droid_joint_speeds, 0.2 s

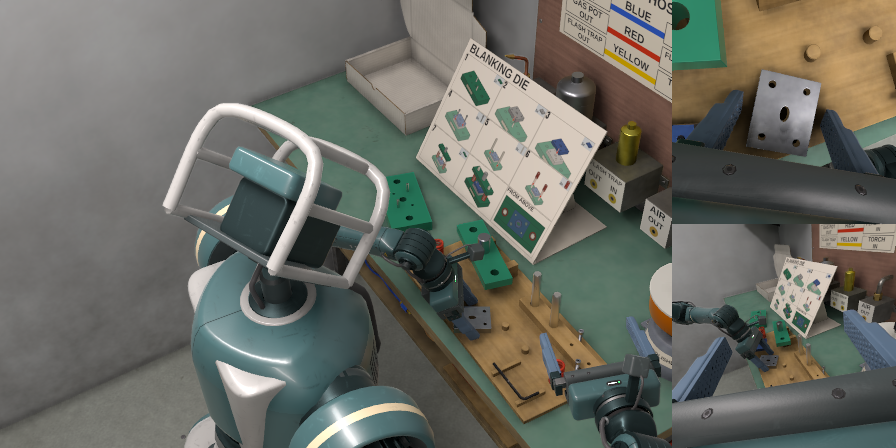R joints 24 19 17 123 -83 88 -35, 414 -166 336, 32 95 -7, 94 -31 11, 110. L joints 25 49 -46 124 -141 74 29, 426 171 27, 43 -23 -87, -46 -89 0, 77. Torso joints 360. Base. Camera -130 -765 1275, 23 70 -67, 92 -39 -9

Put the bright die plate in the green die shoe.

[0.00, 0.00, 0.00, 0.00, 0.00, 0.00, 0.00, 0.00, 0.00, 0.01, 0.00, -0.01, 0.03, -0.03, -0.05, 0.66, 0.000, 0.000, 0.000, 0.00]
